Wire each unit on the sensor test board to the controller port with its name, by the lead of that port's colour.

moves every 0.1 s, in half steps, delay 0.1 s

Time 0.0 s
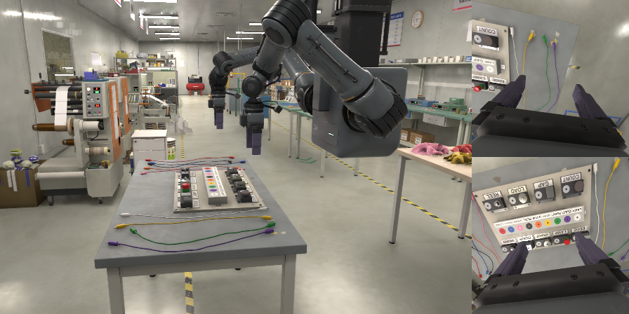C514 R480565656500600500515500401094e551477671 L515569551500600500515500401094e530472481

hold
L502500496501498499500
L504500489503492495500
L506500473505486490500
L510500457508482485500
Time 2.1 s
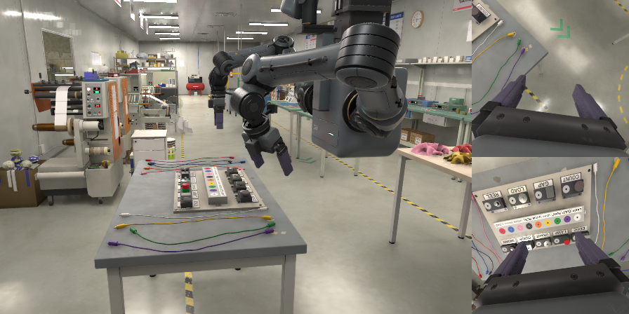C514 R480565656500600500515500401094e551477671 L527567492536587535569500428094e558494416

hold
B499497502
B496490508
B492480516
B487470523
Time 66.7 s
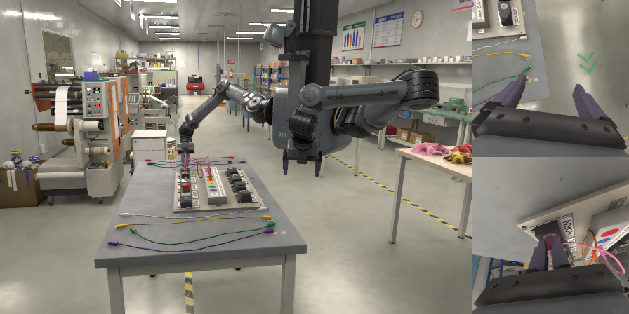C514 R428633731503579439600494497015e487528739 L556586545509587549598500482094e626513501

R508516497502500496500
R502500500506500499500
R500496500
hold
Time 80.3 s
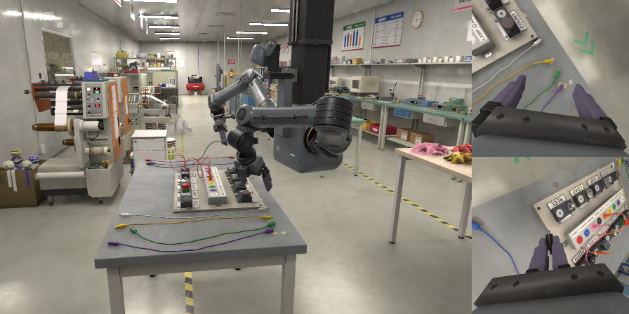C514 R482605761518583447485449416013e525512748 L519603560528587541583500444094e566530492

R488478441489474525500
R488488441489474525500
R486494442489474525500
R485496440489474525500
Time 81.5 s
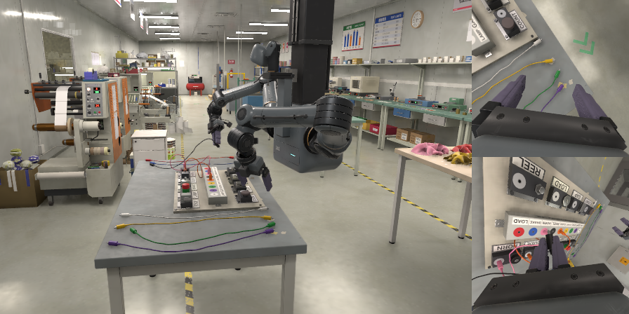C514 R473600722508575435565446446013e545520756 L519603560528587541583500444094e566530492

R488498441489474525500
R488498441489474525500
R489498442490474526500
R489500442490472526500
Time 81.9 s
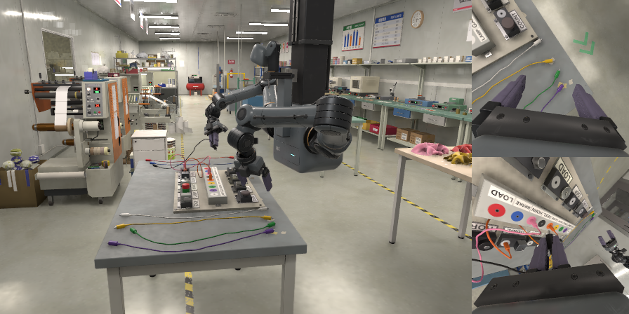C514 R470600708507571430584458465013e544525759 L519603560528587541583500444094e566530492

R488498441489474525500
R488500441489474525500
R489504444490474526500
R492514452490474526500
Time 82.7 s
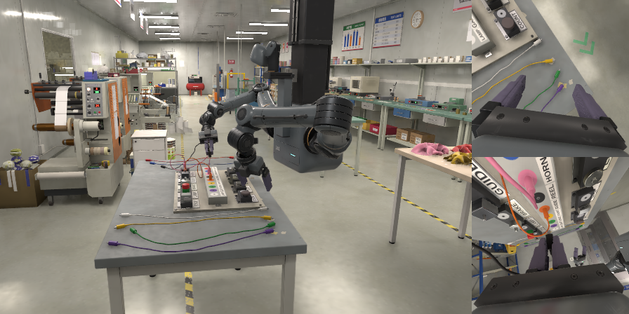C514 R466607687512563423599492509013e531535762 L519603560528587541583500444094e566530492

R500566496496490509500
R500558500
R500548500501500502500
R500534500
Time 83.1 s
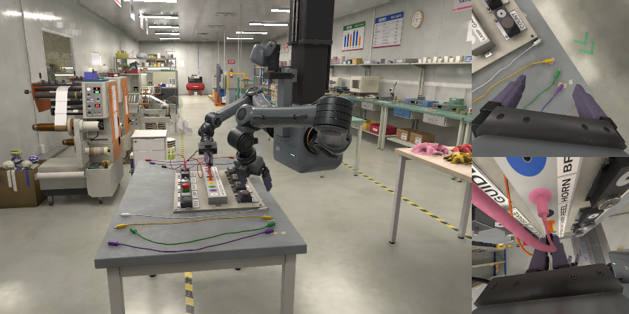C514 R466621685513562422599499516013e525539762 L519603560528587541583500444094e566530492

R500520500
R499510503
hold
hold
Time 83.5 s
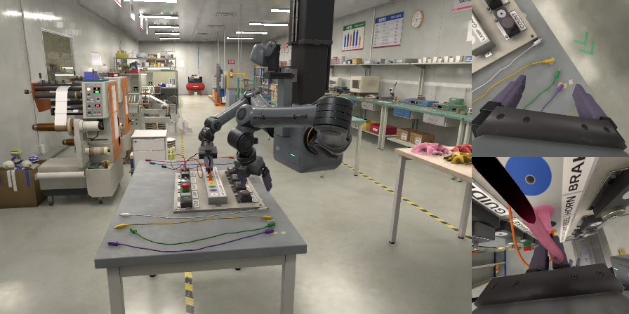C514 R466625686513562423599499515013e524540762 L519603560528587541583500444094e566530492

R501500497
hold
hold
hold
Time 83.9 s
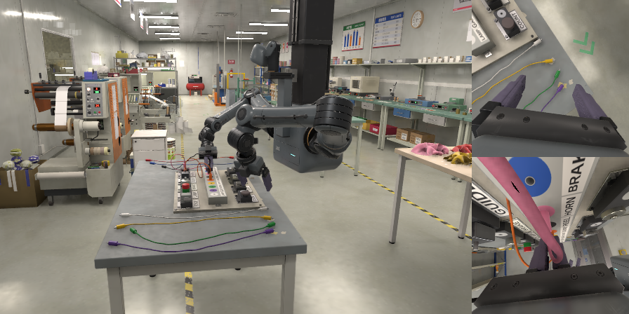C514 R466625685513562423599499515013e524540762 L519603560528587541583500444094e566530492

R500506500497500499500
R500512500495500498500
R502514499495500498500
R502512499
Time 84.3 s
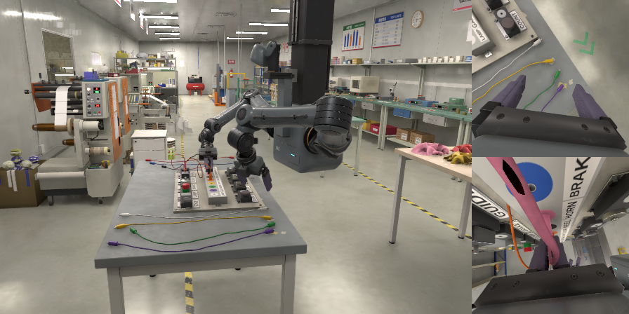C514 R466627686513560421599499515013e523542763 L519603560528587541583500444094e566530492

R500512500
R501512502
R500512500502502499500
R502514499
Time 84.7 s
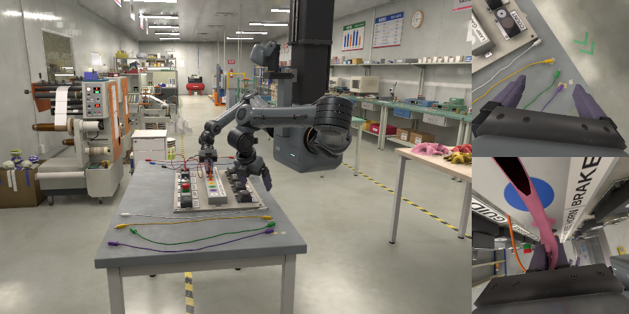C514 R466629686513559421599498515013e522543763 L519603560528587541583500444094e566530492

R503514498503500498500
R505518497
R506518499499500498500
R508518502495502498500
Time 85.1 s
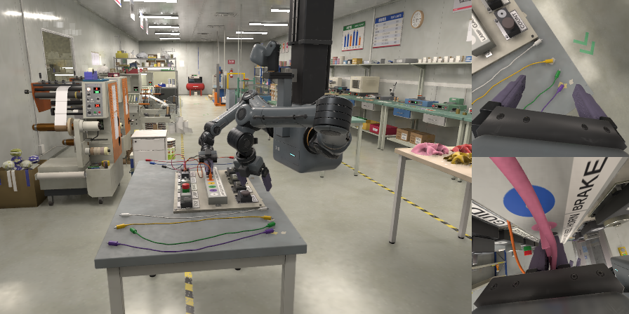C514 R466630686513559420599498515013e521543763 L519603560528587541583500444094e566530492

R507524501503502501500
R509528500511502503500
R509532500518502499500
R509534500519504494500
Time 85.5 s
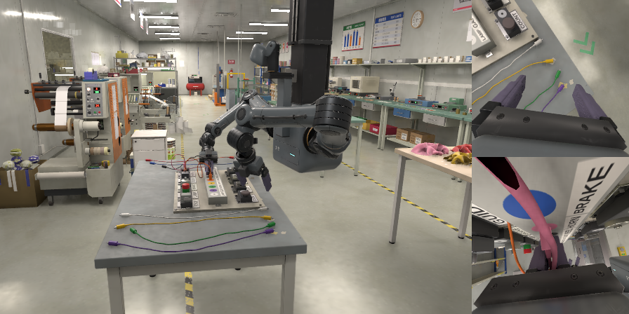C514 R466630685512559420599500515013e522543763 L519603560528587541583500444094e566530492

R509534500512504493500
R507530501504502495500
R504512500
R500496500507500501500
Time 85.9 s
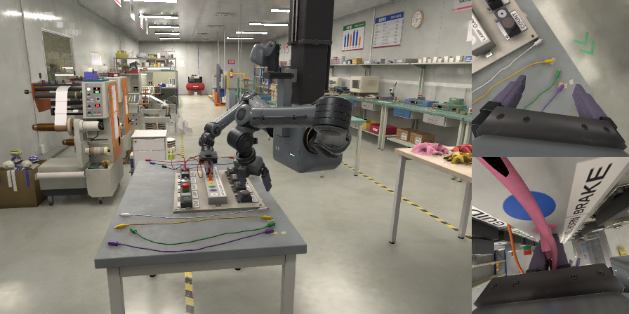C514 R466630685513559421599498515013e521543763 L519604560528587541583500444094e566530492

R500492500
hold
hold
hold
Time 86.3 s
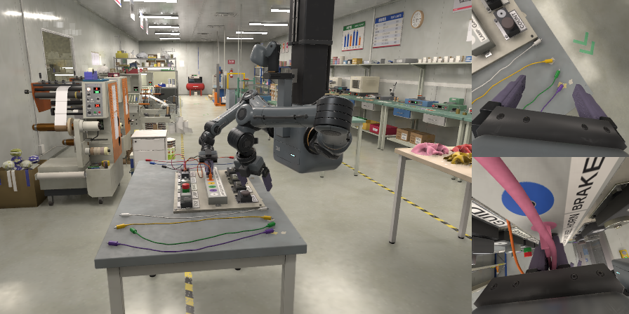C514 R466630685513562423599499515013e522543762 L519603560528587541583500444094e566530492

R500498500498500501511
R500502500
hold
hold
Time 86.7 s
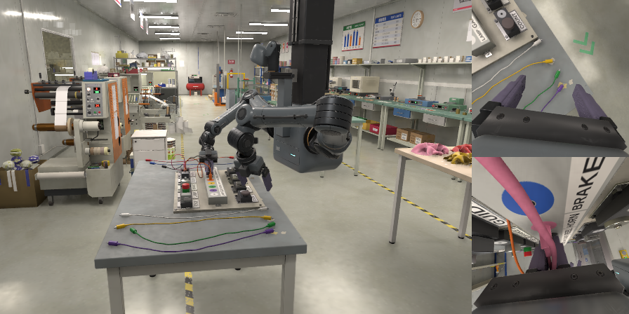C514 R466630685512562422599499515013e522543763 L519603560528587541583500444094e566530492

hold
hold
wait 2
R501494497
R500486496
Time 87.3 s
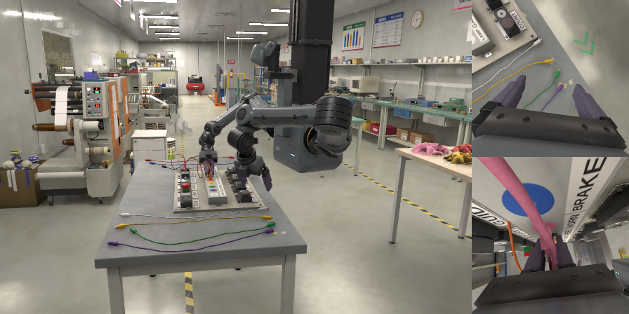C514 R467630685512562422599499515024e522543763 L519603560528587541583500444094e566530492

R500478491
R501472490502498499500
R501474493
R499482494
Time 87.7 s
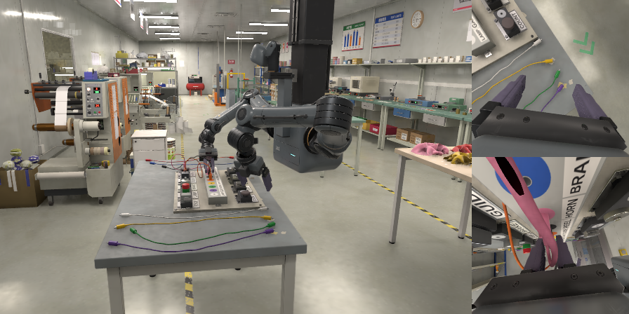C514 R467625683513562423599499516024e523541762 L519603560528587541583500444094e566530492

hold
R502498499
hold
R500500500
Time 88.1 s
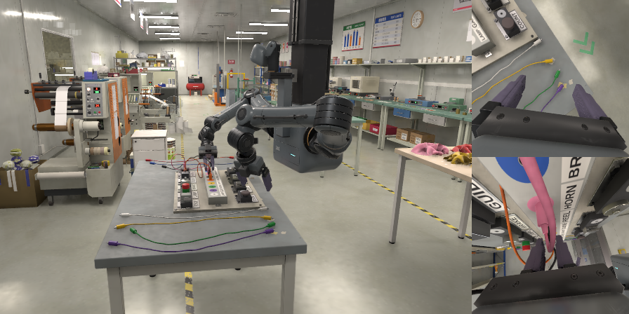C514 R467623683513562423599499516024e524541762 L519603560528587541583500444094e566530492

R500500500499500498476
hold
hold
hold
hold
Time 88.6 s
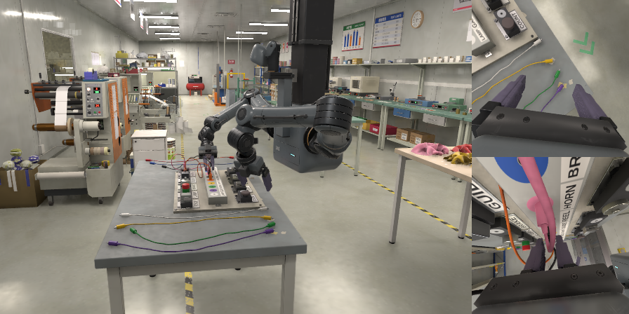C514 R467623683514562422599498516014e523541762 L519603560528587541583500444094e566530492

hold
hold
hold
R502504499500502500500
R503508501500504500500
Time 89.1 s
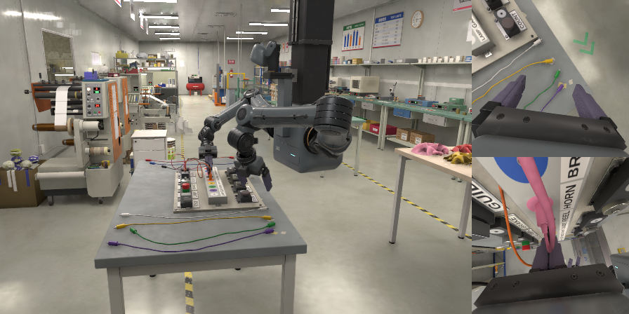C514 R467623683514562422599498516007e524541762 L519603560528587541583500444094e566530492

R505514502496502497500
R507520505496502497500
R508524502503502501500
R509532500513502502500
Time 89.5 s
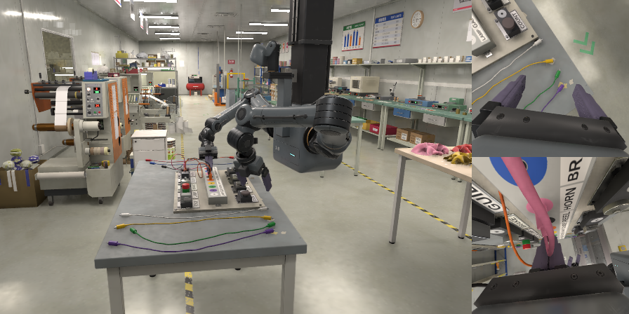C514 R467623683512558420599499515007e524541763 L519603560528587541583500444094e566530492

R510540497518502499500
R511546496518504492500
R512544498511504491500
R511538499504504495500
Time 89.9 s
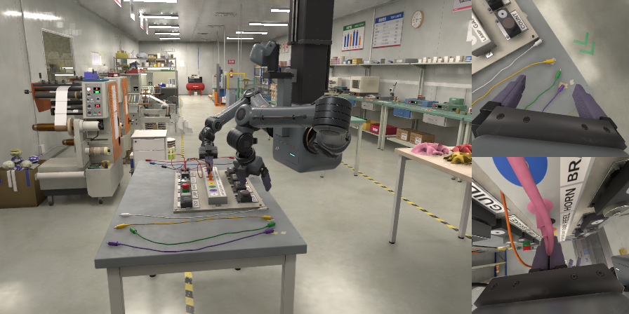C514 R467624683513563423599498515007e524540762 L519604560528587542583500444094e566530492

R506522499502502499500
R501506497501498502500
R499502498
hold
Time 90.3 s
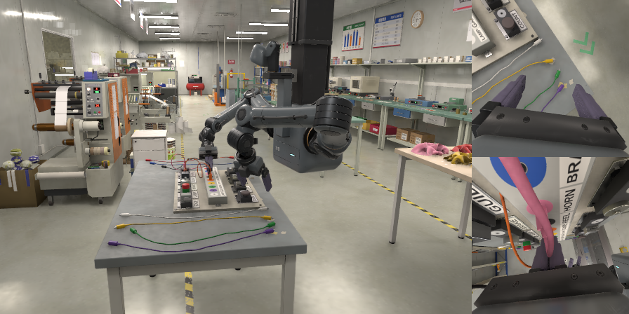C514 R467624683513561422599499515007e524541762 L519604560528587541583500444094e566530492

hold
R501502497
R501502497500500500517
R500500500
R500498500
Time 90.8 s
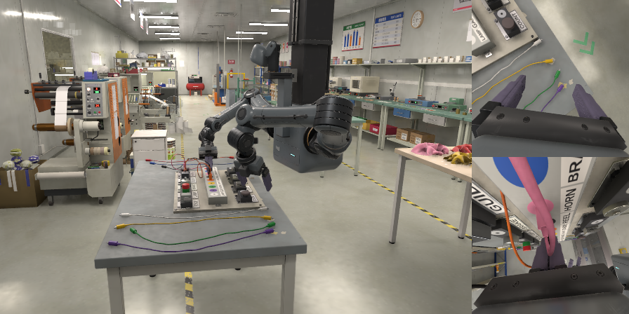C514 R467624683513562422599498515007e524541762 L519603560528587541583500444094e566530492

hold
hold
hold
hold
hold
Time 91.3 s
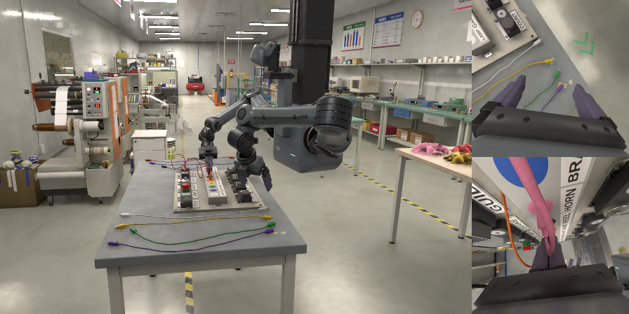C514 R467624683513562422599498515011e524541762 L519603560528587541583500444094e566530492

hold
hold
hold
R498492505500500500509
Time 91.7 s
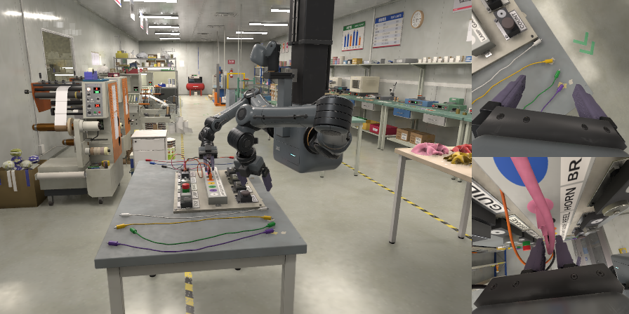C514 R467624683513562422599498515024e524541762 L519603560528587541583500444094e566530492

R498478513
R497458520
R496440525
R493428529503500501500
